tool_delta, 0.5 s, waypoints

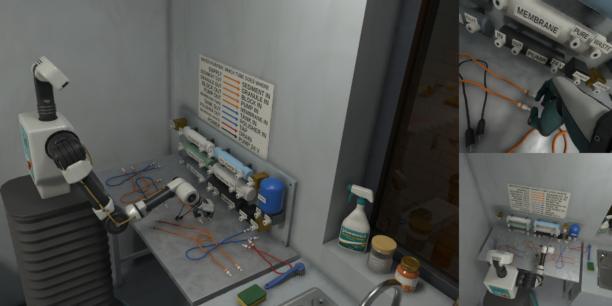R -75 1106 1588, -12 97 21, 87 0 50, 5, tips 18 33 106, 18 62 108, 6 44 74, -10 40 66, -21 39 60. Base. Camera 1970, 2 44 90, 100 -5 0

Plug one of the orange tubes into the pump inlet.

R529502542500500500501t500500500i500500500m500500500r500500499l500500500 B500500500
